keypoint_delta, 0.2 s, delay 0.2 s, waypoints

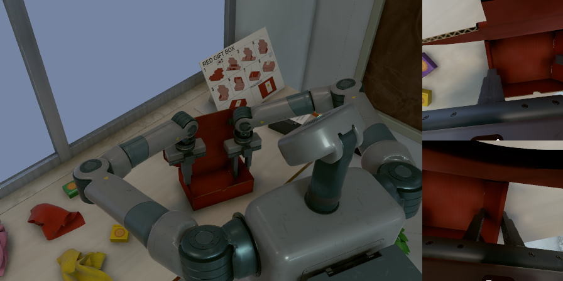R 110 1196 1104, 0 100 -1, 93 1 37, 38. L -86 1148 1024, 0 100 0, 93 0 38, 0. Base. Camera 1233, 0 68 73, 100 0 0

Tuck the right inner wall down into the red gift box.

R511511505517501506481501492 L500509501499500499499500499 B500500500
